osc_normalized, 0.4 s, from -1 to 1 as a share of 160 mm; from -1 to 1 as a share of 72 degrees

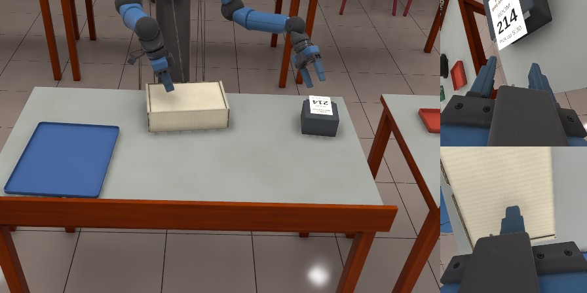R 615 22 130, 5 31 -95, 99 12 9, 0. L 502 556 103, 69 33 -64, -42 -54 -73, 54. Base. Camera 2054 113 1045, -77 5 -63, 3 100 5

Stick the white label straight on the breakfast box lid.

[0.023, -0.011, 0.007, 0.011, 0.012, 0.005, 1.00, 0.094, 0.106, -0.029, 0.136, -0.059, -0.391, -0.14, 0.000, 0.000, 0.000]
